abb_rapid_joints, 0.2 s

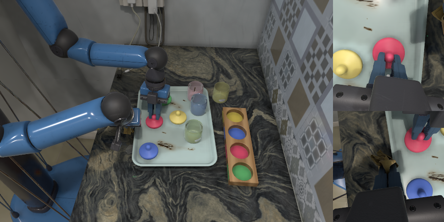R joints -19 2 101 27 -94 -72, 419 9 76, -4 47 -88, 100 8 0, 7. L joints -10 12 85 12 -96 -87, 493 91 34, -3 -21 -98, -99 16 0, 16. Torso joints 799. Base. Camera 588 -517 752, -6 66 -75, 100 8 -1
T_ROB_R: MoveAbsJ [-19.3,1.9,100.5,26.9,-94.2,-71.6], vmax, fine, tool0;
T_ROB_R: g_MoveTo 6.8;
T_ROB_L: MoveAbsJ [-10.5,11.5,84.7,12.4,-95.8,-87.1], vmax, fine, tool0;
T_ROB_L: g_MoveTo 15.8;
Set_torso [798.8];
Set_base [0.0,0.0,0.0];

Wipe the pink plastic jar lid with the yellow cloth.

T_ROB_R: MoveAbsJ [-19.2,1.9,100.3,27.0,-94.2,-71.8], vmax, fine, tool0;
T_ROB_R: g_MoveTo 7.8;
T_ROB_L: MoveAbsJ [-10.5,11.5,84.7,12.3,-95.8,-87.0], vmax, fine, tool0;
T_ROB_L: g_MoveTo 0.0;
Set_base [-0.1,-0.1,0.0];
